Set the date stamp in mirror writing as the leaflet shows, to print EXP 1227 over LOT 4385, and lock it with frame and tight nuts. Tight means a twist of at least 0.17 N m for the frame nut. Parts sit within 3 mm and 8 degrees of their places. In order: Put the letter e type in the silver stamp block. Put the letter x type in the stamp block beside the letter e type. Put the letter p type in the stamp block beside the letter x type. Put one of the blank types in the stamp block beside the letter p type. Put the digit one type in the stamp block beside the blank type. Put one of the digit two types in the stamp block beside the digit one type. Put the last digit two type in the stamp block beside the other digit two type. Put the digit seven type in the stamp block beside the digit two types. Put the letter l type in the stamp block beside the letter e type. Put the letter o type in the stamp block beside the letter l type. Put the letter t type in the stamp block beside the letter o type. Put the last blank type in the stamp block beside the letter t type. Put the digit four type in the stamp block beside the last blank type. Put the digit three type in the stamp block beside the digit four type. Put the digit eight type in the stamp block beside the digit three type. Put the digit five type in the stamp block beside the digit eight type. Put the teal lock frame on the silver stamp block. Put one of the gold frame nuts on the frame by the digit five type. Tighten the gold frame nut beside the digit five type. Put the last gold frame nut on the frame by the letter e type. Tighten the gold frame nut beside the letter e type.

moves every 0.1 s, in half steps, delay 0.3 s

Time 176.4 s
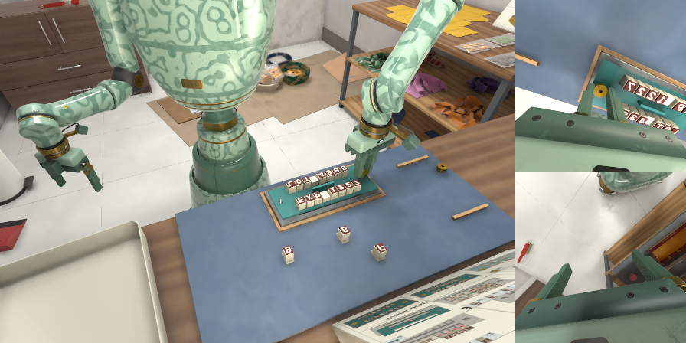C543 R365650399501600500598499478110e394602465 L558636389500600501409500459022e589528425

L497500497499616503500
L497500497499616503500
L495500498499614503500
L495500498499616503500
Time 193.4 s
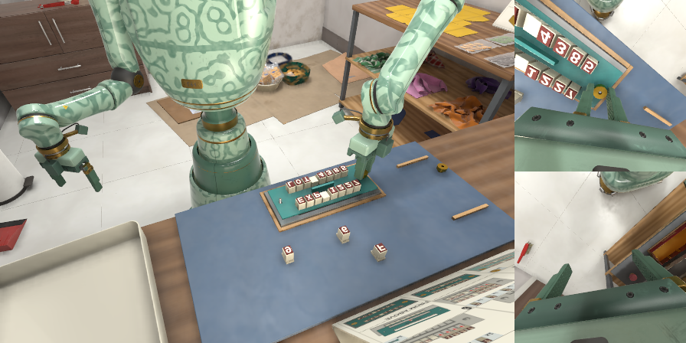C543 R365650399501600500598499478110e394602465 L558637389500600501575500566024e589528424

L498500501500548500500
L497500499500554500500
L499498498500546500500
L499498498500528500500
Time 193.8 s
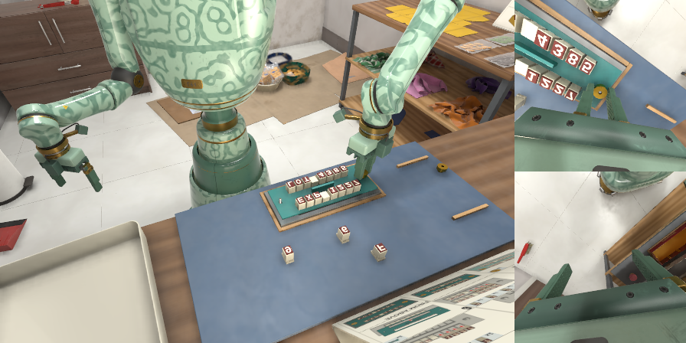C543 R365650399501600500598499478110e394602465 L558637389500600500581500559023e589528424

hold
hold
L497498499498502501511
hold
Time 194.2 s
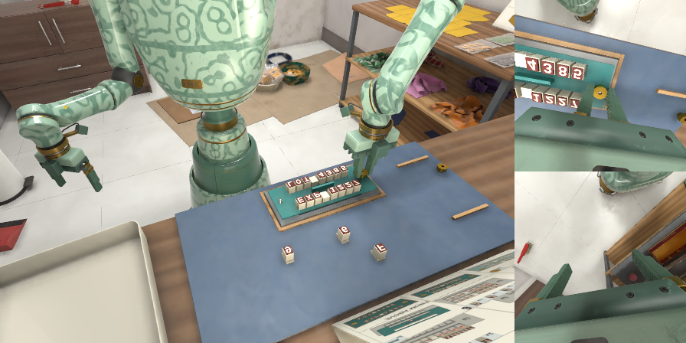C543 R365650399501600500598499478110e394602465 L558637389500600501595500532022e589528424

L500500500
hold
L501498502
L501490502
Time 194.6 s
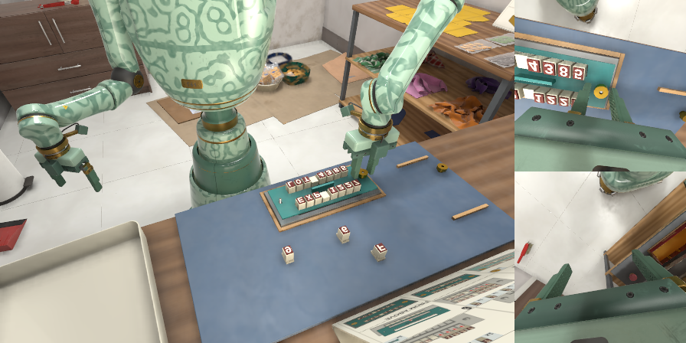C543 R365650399501600500598499478110e394602465 L557637388500600500595500530033e589528424

L500482500
L500476500
L502474499500498500500
L511478502500488500500
L529482503500474500503
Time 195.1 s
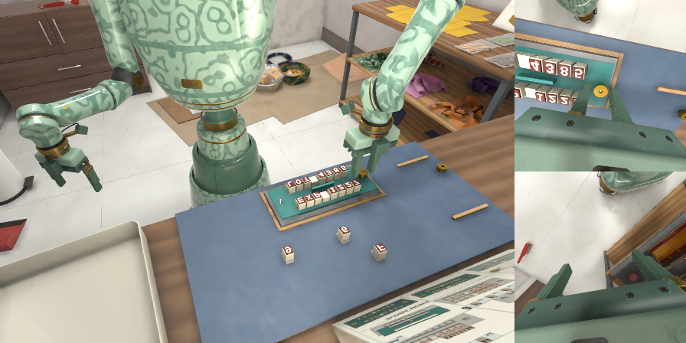C543 R365651399501600500598499478110e394602465 L557635389500600500595500530033e589526424

L554488509500448500500
L576492511500424500500
L588494514501412502500
L593496512501408502500
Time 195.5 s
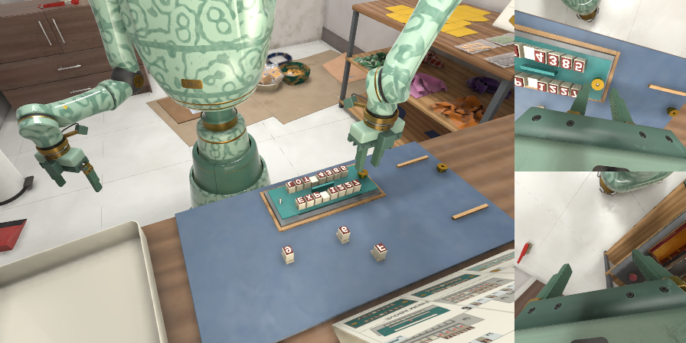C543 R365651399501600500598499478110e394602465 L560630389500600500592500539036e589519423

L593498512500406500500
L594502514501406497503
L594504514502408499500
L593504512500408500500
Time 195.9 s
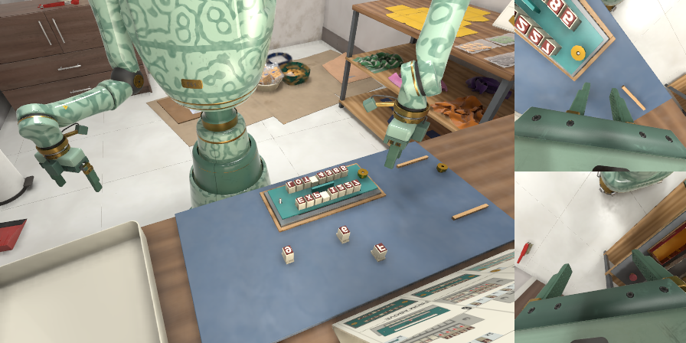C543 R365651399501600500598499478110e394602465 L578629391499600500553500585036e588511424

L589508513499410498500
L585512513499414498500
L562512508500436500500
L540512505500460500500
